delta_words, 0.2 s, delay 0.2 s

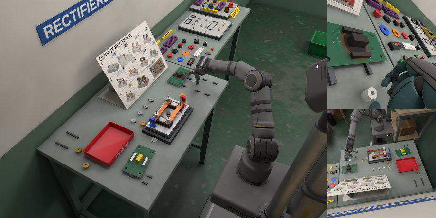R 182 1004 1224, 0 100 0, -2 0 100, 18, tips 14 18 91, 14 60 92, 5 36 62. Base. Camera 1032, 0 71 71, 100 0 0

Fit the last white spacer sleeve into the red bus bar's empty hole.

R left 3 down 10 away 2 open 1t500500500i499500500m500500500 B500500500
